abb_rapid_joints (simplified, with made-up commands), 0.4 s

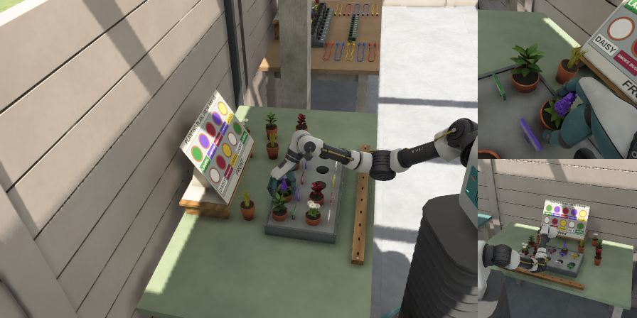R joints 37 31 81 50 -83 -5, 583 -366 26, -5 27 -96, 99 17 0, 52, tips 15 12 124, 24 79 125, 6 79 125, -10 43 56, -22 42 51. Torso joints 342. Base. Camera 757 853 1161, -1 -79 -61, -99 8 -9
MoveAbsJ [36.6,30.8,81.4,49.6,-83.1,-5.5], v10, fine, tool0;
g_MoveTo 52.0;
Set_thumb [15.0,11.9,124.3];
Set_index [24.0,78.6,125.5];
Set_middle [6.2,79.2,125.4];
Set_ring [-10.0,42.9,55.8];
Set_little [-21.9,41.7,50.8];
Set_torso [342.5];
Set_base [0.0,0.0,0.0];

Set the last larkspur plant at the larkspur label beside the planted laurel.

MoveAbsJ [36.5,30.6,81.3,49.5,-82.9,-5.6], v10, fine, tool0;
g_MoveTo 61.1;
Set_thumb [14.9,6.0,124.5];
Set_index [24.1,84.2,125.5];
Set_middle [6.2,84.0,125.6];
Set_ring [-10.2,43.2,55.7];
Set_little [-21.1,40.9,51.5];
Set_base [-0.1,-0.2,0.0];
